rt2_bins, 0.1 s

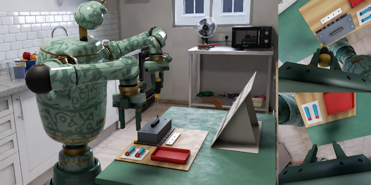R 417 -339 177, 0 1 -100, 99 -11 0, 50. L 413 101 226, 3 -5 -100, -75 -66 1, 29. Base. Camera 768 -1375 568, -28 93 -24, 96 28 -3

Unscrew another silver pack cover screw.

0 128 128 128 128 128 128 139 128 128 127 128 128 169 211 128 128 128
